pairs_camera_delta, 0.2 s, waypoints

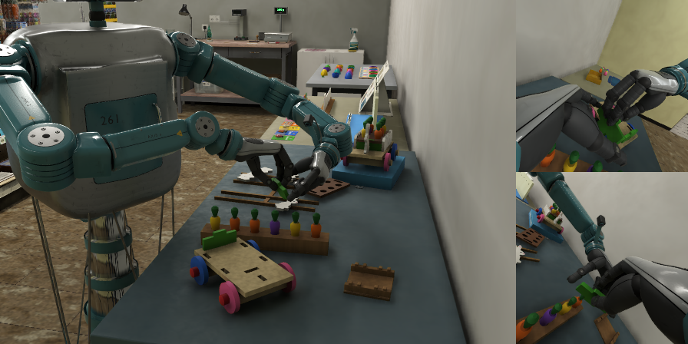R 44 24 1117, 39 82 42, 86 -48 14, 3, tips 15 36 124, 24 54 126, 7 55 125. L 56 36 1127, -86 49 -14, -32 -31 90, 65, tips 15 8 124, 15 -101 125, 6 -43 72. Base. Camera 1403, 0 -95 -32

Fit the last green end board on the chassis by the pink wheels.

R: position x=-9 y=+5 z=-3 grip=-3 thumb thumb_x=+1 thumb_y=+12 thumb_z=-4 index index_x=-2 index_y=-7 index_z=-3 middle middle_x=-1 middle_y=-6 middle_z=-3 | L: position x=+11 y=-6 z=+2 grip=+1 thumb thumb_x=+0 thumb_y=+1 thumb_z=+0 index index_x=+0 index_y=-2 index_z=+0 middle middle_x=+0 middle_y=+0 middle_z=+3 | base forward=+0 left=+0 turn_left=+0.0
